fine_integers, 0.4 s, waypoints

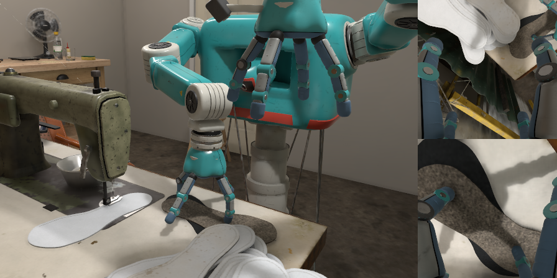R 501 82 15, 6 0 -100, 7 100 1, 104, tips 0 -58 123, 95 0 110, 0 59 123, -95 0 109. L 599 271 269, 0 0 -100, 0 -100 0, 126, tips 0 73 123, 73 0 123, 0 -73 123, -73 0 123. Camera 1008 433 348, -79 -53 -29, -56 83 2
50080,8222,1469,1047,30773,67,10394,0,-5842,12323,9492,0,10976,0,5891,12308,-9524,0,10949,59916,27115,26914,31416,7,23,12610,0,7273,12311,7281,0,12308,0,-7280,12308,-7280,0,12308

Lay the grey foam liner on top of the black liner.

49181,8143,1019,-1092,30796,85,10389,0,-5800,12374,9689,0,10781,0,5835,12351,-9689,0,10789,59944,27103,26911,31419,-10,-9,12610,0,7273,12311,7281,0,12307,0,-7280,12308,-7280,0,12308
